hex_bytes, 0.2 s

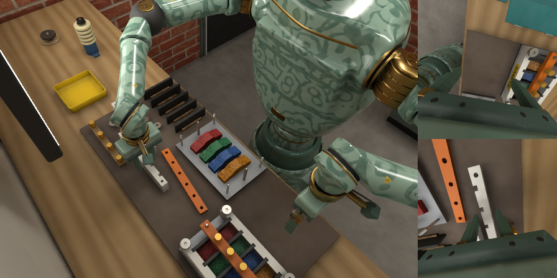R -178 740 437, 0 100 0, -76 0 -65, 36. L 226 641 249, 0 100 0, -77 0 -64, 110. Base. Camera 1597, 1 82 57, 100 -1 0

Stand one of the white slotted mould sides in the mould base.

8017FB826800800800AB8800800800800800800000800800800
